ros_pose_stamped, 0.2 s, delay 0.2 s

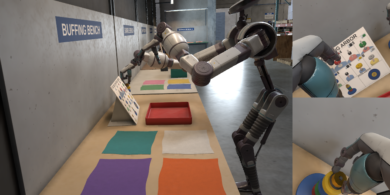R 1005 -158 178, 0 -1 -100, 100 1 0, 1, tips 3 43 153, 41 75 155, 9 56 86. L 776 150 376, 0 0 -100, -100 0 0, 119, tips 22 14 152, 30 -130 154, 6 -130 154. Base. Camera 614 2005 586, 10 -96 -24, -99 -9 -5
right_pose: {position: {x: 1.0053, y: -0.1577, z: 0.1781}, orientation: {x: 0.704, y: 0.710, z: -0.004, w: 0.003}}
right_gripper: {position: 0.0013}
right_thumb: {thumb_x: 0.0034, thumb_y: 0.0435, thumb_z: 0.1533}
right_index: {index_x: 0.0405, index_y: 0.0747, index_z: 0.1548}
right_middle: {middle_x: 0.0087, middle_y: 0.0557, middle_z: 0.0864}
left_pose: {position: {x: 0.7764, y: 0.1505, z: 0.3755}, orientation: {x: -0.707, y: 0.707, z: 0.001, w: 0.001}}
left_gripper: {position: 0.1190}
left_thumb: {thumb_x: 0.0216, thumb_y: 0.0136, thumb_z: 0.1519}
left_index: {index_x: 0.0299, index_y: -0.1296, index_z: 0.1536}
left_middle: {middle_x: 0.0058, middle_y: -0.1301, middle_z: 0.1545}
base: {forward: 0.0000, left: 0.0000, turn_left: 0.000}

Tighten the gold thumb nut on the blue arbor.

right_gripper: {position: 0.0000}
right_thumb: {thumb_x: 0.0098, thumb_y: 0.0469, thumb_z: 0.1534}
right_index: {index_x: 0.0373, index_y: 0.0711, index_z: 0.1531}
right_middle: {middle_x: 0.0086, middle_y: 0.0556, middle_z: 0.0864}
left_pose: {position: {x: 0.7763, y: 0.1506, z: 0.3756}, orientation: {x: -0.707, y: 0.707, z: 0.001, w: 0.001}}
base: {forward: -0.0001, left: -0.0001, turn_left: 0.000}
